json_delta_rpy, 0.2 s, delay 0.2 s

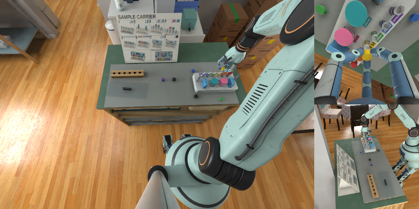R 467 -239 951, 0 -1 -100, 99 10 0, 18, tips 0 -16 146, 15 9 146, -14 9 146. Base. Camera 29 208 1493, 36 -2 -93, -4 -100 0

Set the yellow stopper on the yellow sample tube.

{"arm": {"position": {"x": -0.1, "y": -0.1, "z": -4.5}, "grip": 0.02}}
